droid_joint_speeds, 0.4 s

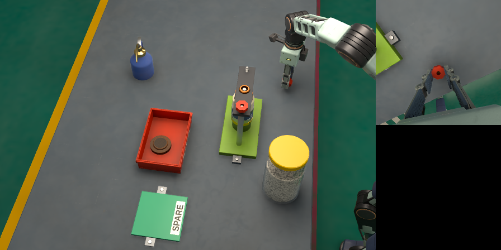R joints 2 53 -44 88 41 57 -52, 509 -282 46, -1 0 -100, -11 -99 0, 34. Torso joints 438. Camera 444 967 1416, 21 -56 -80, -95 -30 -4

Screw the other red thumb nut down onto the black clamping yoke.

[-0.04, -0.22, 0.09, -0.15, -0.31, 0.19, -0.86, 0.82, 0.000]
